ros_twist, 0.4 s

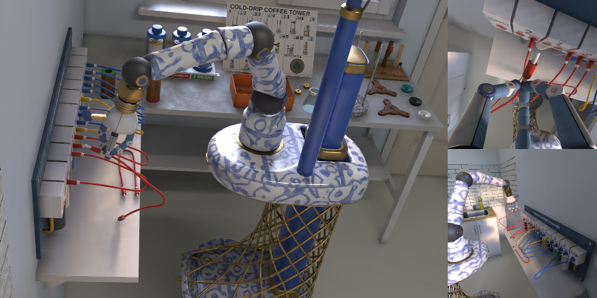R 534 289 297, 23 0 -97, -20 -98 -5, 2, tips 0 -12 145, 7 5 143, -4 6 142. Base. Camera 508 1519 1253, -17 -79 -59, -98 11 14

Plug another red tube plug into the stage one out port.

twist: {linear: {x: 0.025, y: -0.152, z: -0.160}, angular: {x: 0.00, y: 0.00, z: 0.00}}
gripper: {position: 0.001}
thumb: {thumb_x: 0.000, thumb_y: 0.000, thumb_z: 0.000}
index: {index_x: 0.000, index_y: 0.000, index_z: 0.000}
middle: {middle_x: 0.000, middle_y: 0.000, middle_z: 0.000}
cmd_vel: {linear: {x: 0.000, y: 0.000}, angular: {z: 0.000}}
